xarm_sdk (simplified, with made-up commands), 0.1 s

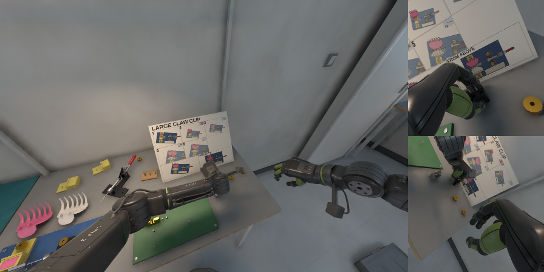R 390 -330 177, 28 -9 -96, 69 71 13, 23, tips 15 28 125, 24 66 125, 6 66 125, -10 40 66, -21 39 59. L 546 -79 24, 30 -10 -95, -90 -37 -25, 19, tips 15 -28 124, 24 -63 126, 6 -63 125, -10 -40 66, -22 -39 60. Base. Head -3 39. Camera 108 -8 635, 78 -4 -63, -6 -100 0
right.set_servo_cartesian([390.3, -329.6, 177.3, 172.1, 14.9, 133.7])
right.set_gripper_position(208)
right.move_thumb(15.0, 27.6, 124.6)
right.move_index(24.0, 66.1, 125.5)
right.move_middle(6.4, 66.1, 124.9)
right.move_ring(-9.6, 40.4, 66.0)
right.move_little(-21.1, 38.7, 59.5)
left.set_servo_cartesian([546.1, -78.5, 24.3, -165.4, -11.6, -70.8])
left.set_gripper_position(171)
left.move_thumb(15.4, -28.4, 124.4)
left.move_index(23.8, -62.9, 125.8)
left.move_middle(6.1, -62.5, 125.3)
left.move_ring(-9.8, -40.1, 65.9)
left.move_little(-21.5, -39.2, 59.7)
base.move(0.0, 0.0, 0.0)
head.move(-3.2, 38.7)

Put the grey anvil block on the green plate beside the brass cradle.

right.set_servo_cartesian([390.3, -329.7, 177.4, 172.1, 14.9, 133.7])
right.move_thumb(15.0, 27.7, 124.6)
right.move_index(24.0, 66.8, 125.5)
right.move_middle(6.4, 66.8, 124.9)
right.move_ring(-9.6, 40.2, 65.3)
right.move_little(-21.0, 38.6, 59.4)
left.set_servo_cartesian([546.0, -78.4, 27.1, -165.4, -11.6, -70.8])
left.set_gripper_position(28)
left.move_thumb(16.3, -38.5, 121.3)
left.move_index(22.5, -57.4, 123.8)
left.move_middle(6.1, -58.3, 123.5)
left.move_ring(-9.8, -40.0, 63.2)
left.move_little(-20.7, -39.2, 56.9)
base.move(0.2, 0.0, 0.0)
